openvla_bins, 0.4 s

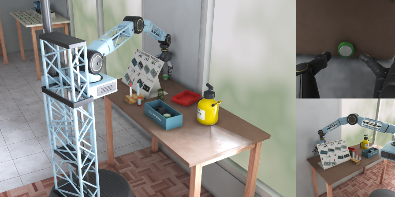R 144 -227 2941, 6 88 48, -54 -37 75, 76, tips 0 -51 176, 30 125 157, 0 49 178, -30 122 159. Base. Camera 1855, 0 -91 -41

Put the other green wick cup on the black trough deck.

127 131 130 128 128 128 124 128 130 128 128 128 128 128 127 128 128 128 129 128 128 128
